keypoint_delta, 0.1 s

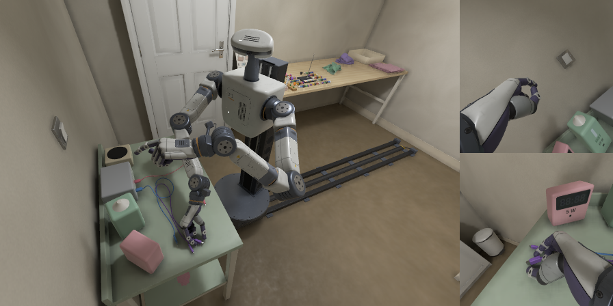R -81 822 402, 45 71 -54, -80 5 -60, 14, tips 17 25 125, 15 66 125, 6 43 73, -10 40 63, -22 39 56. L -203 467 464, -63 77 -11, 76 64 13, 0, tips 33 -78 95, 29 -109 121, 5 -40 63, -10 -37 59, -22 -37 54. Base. Camera 1598, 3 66 75, 100 -5 0

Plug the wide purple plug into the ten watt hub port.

R500500500496500497503499503t498504500i500499500m500500501r500500501l501500501 L500500500t500500499i500500500m500500500r500500500l500500500
